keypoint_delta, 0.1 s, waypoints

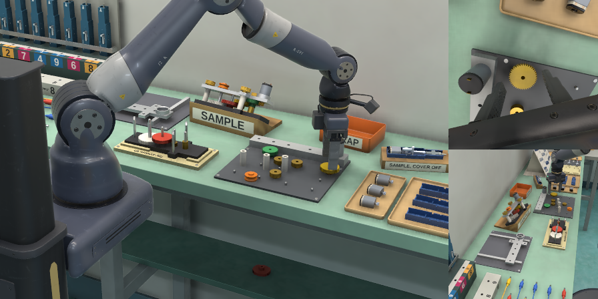R 254 742 1553, 0 100 0, 6 0 -100, 60. Base. Camera 782, 1 42 91, 100 -1 0

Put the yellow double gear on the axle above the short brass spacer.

R500511501500499499500499499 B500500500
